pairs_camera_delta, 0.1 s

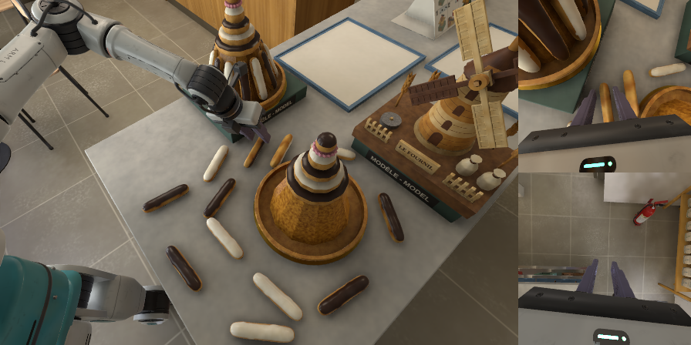R 23 460 56, 19 69 70, -84 48 -26, 32. L -1 -101 745, 38 27 88, 88 19 -44, 40. Base. Camera 608, -5 -53 -84

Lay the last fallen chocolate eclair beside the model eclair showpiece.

R: position x=+0 y=+0 z=+0 | L: position x=-2 y=-10 z=-17 rotation rx=-0.1 ry=-0.3 rz=+0.2 | base forward=+0 left=+0 turn_left=+0.0
